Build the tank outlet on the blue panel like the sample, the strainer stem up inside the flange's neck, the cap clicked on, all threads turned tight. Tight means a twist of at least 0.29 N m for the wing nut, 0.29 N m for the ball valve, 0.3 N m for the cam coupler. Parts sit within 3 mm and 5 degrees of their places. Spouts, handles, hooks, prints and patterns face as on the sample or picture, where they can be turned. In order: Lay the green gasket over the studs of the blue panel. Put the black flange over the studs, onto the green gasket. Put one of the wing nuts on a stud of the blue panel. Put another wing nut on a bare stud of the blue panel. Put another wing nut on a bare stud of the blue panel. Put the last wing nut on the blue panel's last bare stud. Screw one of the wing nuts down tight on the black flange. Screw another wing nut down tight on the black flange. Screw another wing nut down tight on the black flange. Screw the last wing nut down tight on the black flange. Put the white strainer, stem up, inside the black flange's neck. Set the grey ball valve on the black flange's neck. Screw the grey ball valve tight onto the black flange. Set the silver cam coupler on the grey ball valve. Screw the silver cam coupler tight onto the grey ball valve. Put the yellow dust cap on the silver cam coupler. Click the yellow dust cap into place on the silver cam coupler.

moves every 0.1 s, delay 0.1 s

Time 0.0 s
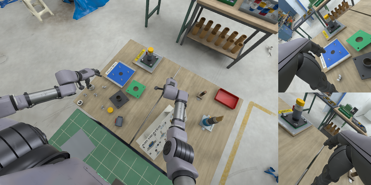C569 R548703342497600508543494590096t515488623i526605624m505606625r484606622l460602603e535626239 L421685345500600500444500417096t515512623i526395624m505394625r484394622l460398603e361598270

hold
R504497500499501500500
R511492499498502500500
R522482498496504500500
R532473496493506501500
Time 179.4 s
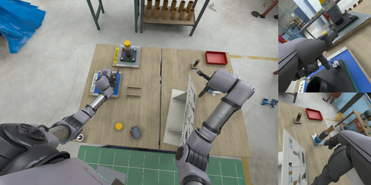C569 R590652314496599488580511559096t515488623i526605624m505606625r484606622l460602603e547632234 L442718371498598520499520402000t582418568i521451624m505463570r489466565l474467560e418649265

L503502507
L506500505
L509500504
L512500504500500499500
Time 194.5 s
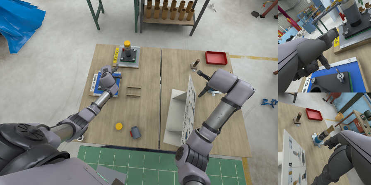C569 R590652314496599488580511559096t515488623i526605624m505606625r484606622l460602603e547632234 L443711374494598520528521406000t583420569i521449624m505462571r489465565l474466560e423649267

Lt461546544i502482500m500497502l500499500
Lt440547533i501486500
Lt452535517i501486500m500499501
Lt473523505i501488500
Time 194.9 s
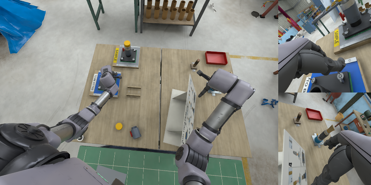C569 R590652314496599488580511559096t515488623i526605624m505606625r484606622l460602603e547632234 L443711374494598520528521406015t548469619i523423625m505456574r489460566l473463559e423649267

Lt488518500i501489500
Lt492516500i501489500
Lt494514500i501489500
Lt498510500i501492501
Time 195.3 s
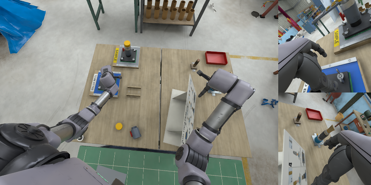C569 R590652314496599488580511559096t515488623i526605624m505606625r484606622l460602603e547632234 L443711374494598520528521406050t518497625i525408626m505456574r489460566l473463559e423649267

Lt500509499i501491499
Lt500507498
L501499496499502500500t499495500i499505500
L502496489496504500500t500489501i499511501
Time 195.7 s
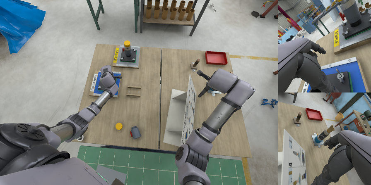C569 R590652314496599488580511559096t515488623i526605624m505606625r484606622l460602603e547632234 L443711374494598520528521406069t516511624i526396625m505456574r489460566l473463559e423649267

L502494480493507501500t500486501i499513500
L503491471490511501500i499511500
L502490465487514500500i499510500
L500490465486515500500t500498498i499511500
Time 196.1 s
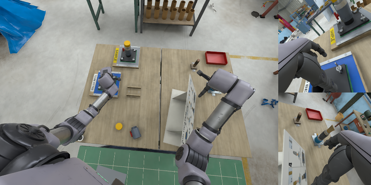C569 R590652314496599488580511559096t515488623i526605624m505606625r484606622l460602603e547632234 L444709366495599512519513403048t515496626i524411626m505456574r489460566l473463559e419650262

L498492467487515500500t500495500i500505500
L497493467486515500500t500492500i500504500
L494495467486515500500t500495500i500501500
L493495470486514500500i500505500m500500499r500500499
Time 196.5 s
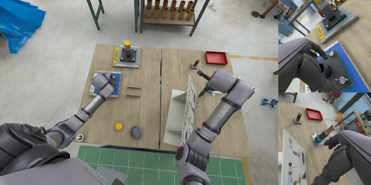C569 R590652314496599488580511559096t515488623i526605624m505606625r484606622l460602603e547632234 L443705351496600495498494400039t515492625i524420626m505456574r489460566l473463559e409648256

L492497471486514500500t500502500i500501500m500501500r500499500
L492499471486514500500t500499500i500501500m500500501r500500501
L491500472486514500500t499496500m500500501r500500501
L490501472486515500500
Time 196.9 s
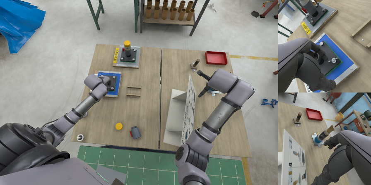C569 R590652314496599488580511559096t515488623i526605624m505606625r484606622l460602603e547632234 L440704338492597477478476405036t515490624i523422626m505457574r489460566l473463559e398644255

L490502473486514499500t500499500i500501500
L489503473486514498500t501496499i500506499m500500499r500500499l500500499
L489504473487514498500t500499500i500500499l500500501
L489504474487514498500t500499500i500498500l500500501
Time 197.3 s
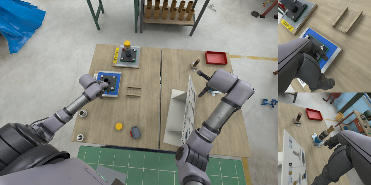C569 R590652314496599488580511559096t515488623i526605624m505606625r484606622l460602603e547632234 L436705326487591461459459418031t515486624i523424626m505456575r489460566l473463559e389639256

L488504473487514497500l500500501
L487504474487514496500r500500501
L486505473487514495500
L487506473487513495500m500500501
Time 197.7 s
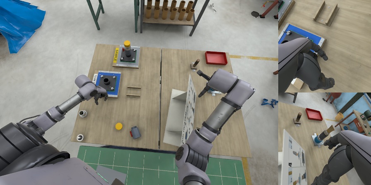C569 R590652314496599488580511559096t515488623i526605624m505606625r484606622l460602603e547632234 L431706314481584449442448437031t515485624i523422626m505457574r489460566l473463560e382634258

L485506471487514494500
L484506471488514494500
L483506470488514493500
L483506470488513492500
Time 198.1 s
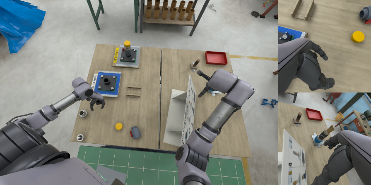C569 R590652314496599488580511559096t515488623i526605624m505606625r484606622l460602603e547632234 L425708302476576439427444460031t515485624i523422626m505457575r489460566l473463560e377629259

L482505469488513491500
L481505468489512490500
L480505467489512490500
L479504466489512489500
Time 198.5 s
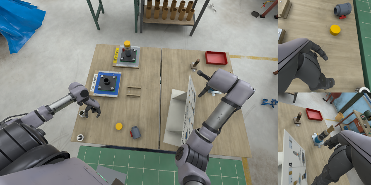C569 R590652314496599488580511559096t515488623i526605624m505606625r484606622l460602603e547632234 L417710289473568432415450483031t515485624i523422626m505457575r489460566l473463560e373626259

L479503466489512488500
L478503465490511488500
L477503465490510488500
L476502464490511487500
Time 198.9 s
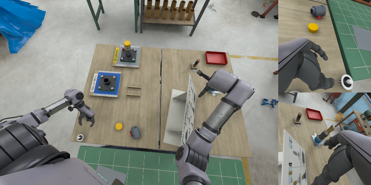C569 R590652314496599488580511559096t515488623i526605624m505606625r484606622l460602603e547632234 L408711275472562427407464505031t515485624i523422626m505457575r489460566l473463560e371624256

L480501469492509489500
L485501476494507491500
L490500485496504494500
L496500494
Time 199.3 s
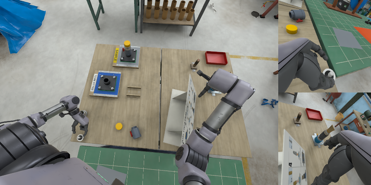C569 R590652314496599488580511559096t515488623i526605624m505606625r484606622l460602603e547632234 L400712262472558424404480520031t515485624i523422626m505457575r489460566l473463560e370623253

hold
hold
L500500500
L499502499t500496500i500503500
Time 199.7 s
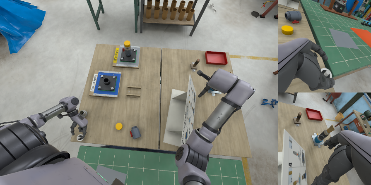C569 R590652314496599488580511559096t515488623i526605624m505606625r484606622l460602603e547632234 L399712260472558423404483522031t515485624i523422626m505457575r489460566l473463560e370624253

L499507498499501500500t500495500i500505500
L499512496t500495500
L500516495t500496500i500505500
L498515494500500501500t500496500i500505500
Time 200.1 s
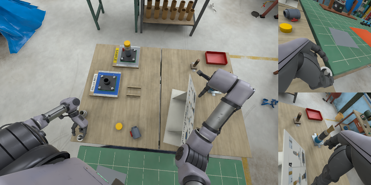C569 R590652314496599488580511559096t515488623i526605624m505606625r484606622l460602603e547632234 L398715259472557423404483523024t515481624i523427626m505457575r489460566l473463560e373626252

L499513496t500496500i500505500
L499508497t500496500i500505500
Lt500496500i500505500
Lt500496500i500505500
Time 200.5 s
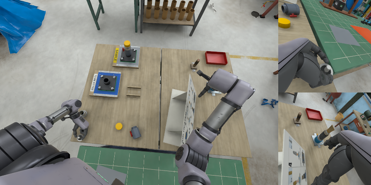C569 R590652314496599488580511559096t515488623i526605624m505606625r484606622l460602603e547632234 L398720257471557423404483523017t515476624i522433626m505457575r489460566l473463560e377630250

Lt500496500i500505500
Lt500496500i500505500
Lt500496500i500505500
Lt500495500i500505500
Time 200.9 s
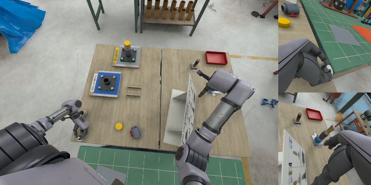C569 R590652314496599488580511559096t515488623i526605624m505606625r484606622l460602603e547632234 L398720257471557423404483523009t515472624i522439626m505457575r489460566l473463560e377630250

Lt500495500i500505500
Lt500495500i500505500
Lt500495500i500506500
Lt500496499i500504498m500500499r500500499l500500499
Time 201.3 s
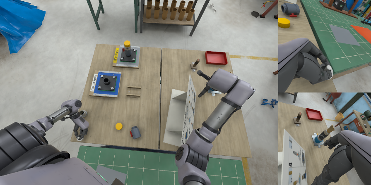C569 R590652314496599488580511559096t515488623i526605624m505606625r484606622l460602603e547632234 L398720257471557423404482523003t515468625i521443626m505457575r489460566l473463560e377630250

Lt500492497i499508496m500500497r500500497l500500498
Lt501488495i499511494l500500497
Lt501489496m500500497r500500497
Lt502489497i499511496m500500497r500500497l500500497
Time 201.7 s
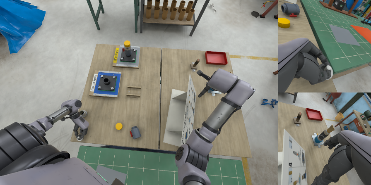C569 R590652314496599488580511559096t515488623i526605624m505606625r484606622l460602603e547632234 L398720257471557423404482523001t514466624i521444625m505456572r489460564l473463558e377630250

L501496501m500500497r500500497
L501488501m500500497r500500497l500500498
L503482510500497500500m500500497r500500497l500500498
L509479526500491500500
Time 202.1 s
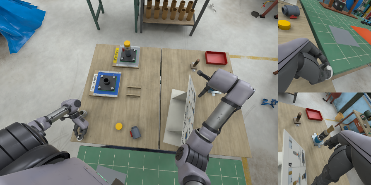C569 R590652314496599488580511559096t515488623i526605624m505606625r484606622l460602603e547632234 L398717258472557423404482522001t514466624i521444625m505456568r489460560l473463555e375629250

L517481541501485500500t503489497m500500497r500499497l500499498
L520484547501482500500
L520486548500481500500m500500497l500499498
L519488548500481500500m500499498r500499499
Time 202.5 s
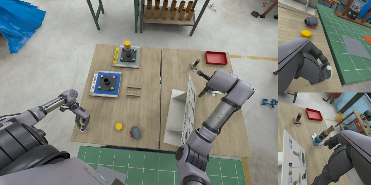C569 R590652314496599488580511559096t515488623i526605624m505606625r484606622l460602603e547632234 L406709274488558419402482502001t514466624i521444625m505456565r488459557l473462553e371623259

L519488550501481500500
L518488549501481500500m500499499r500498499l500499499
L517488548501480501500
L516489547501480500500
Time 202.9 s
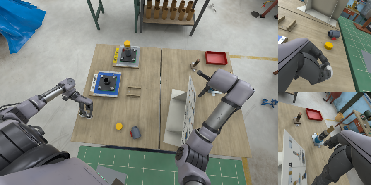C569 R590652314496599488580511559096t515488623i526605624m505606625r484606622l460602603e547632234 L414704294510558419405482475001t514466624i521444625m505455563r488457556l472461551e372621269

L515489546501480500500
L514490545501481500500
L512490545500480500500
L511491543500480500500
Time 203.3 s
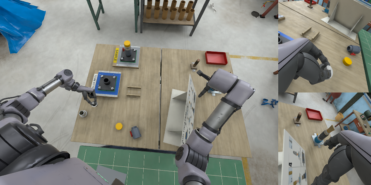C569 R590652314496599488580511559096t515488623i526605624m505606625r484606622l460602603e547632234 L421700314531559425415482450002t514466624i521444625m505455563r488457556l472460551e373619276

L511491543500480500500
L510492542501481499500
L509494541500480499500
L508495540500480499500
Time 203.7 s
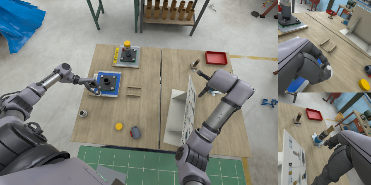C569 R590652314496599488580511559096t515488623i526605624m505606625r484606622l460602603e547632234 L427696332551558437432482429002t514466624i521444625m505455563r488457556l472460551e375618280

L507497538500480500500
L507499537500481500500
L507502535500481499500
L507506534500480499500
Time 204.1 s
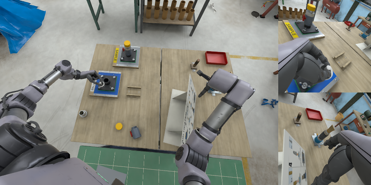C569 R590652314496599488580511559096t515488623i526605624m505606625r484606622l460602603e547632234 L430695348567558453454482413002t514466624i521444625m505455563r488457556l472460551e377619283

L506508529500482500500
L504508523501486500500
L503506516501490500500t504489497i499512496l500499500
hold
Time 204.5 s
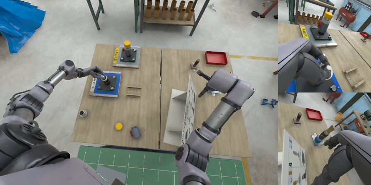C569 R590652314496599488580511559096t515488623i526605624m505606625r484606622l460602603e547632234 L433697360576557469475483405002t514466624i521444625m505455563r488457556l472460551e382623284

hold
hold
hold
L500506499
L500511499499500501500
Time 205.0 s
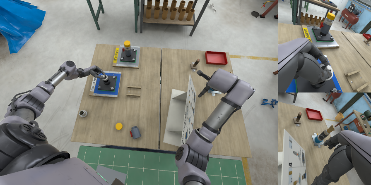C569 R590652314496599488580511559096t515488623i526605624m505606625r484606622l460602603e547632234 L433698361577557471477483404002t515467624i521445626m505455563r488457556l472460551e382624283

L501515499
L500515500500500501500
L500515500
L500515500
